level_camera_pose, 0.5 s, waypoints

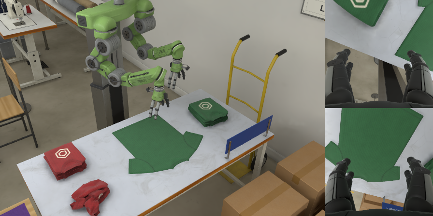R -24 1104 1575, 0 100 0, 51 0 86, 126, tips 18 -74 147, 18 74 147, -18 74 147, -18 -74 147. L 92 1085 1888, 0 100 0, -51 0 -86, 126, tips 18 74 147, 18 -74 147, -18 -74 147, -18 74 147. Base. Camera 1322, 0 57 82, 100 1 0
R494776644500600500551500586126t500500500i500500500m500500500r500500500 L523771722500600500449500414126t500500500i500500500m500500500r500500500 B500500500

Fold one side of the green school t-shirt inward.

R494793644500600500551500586126 L523788722500600500449500414126
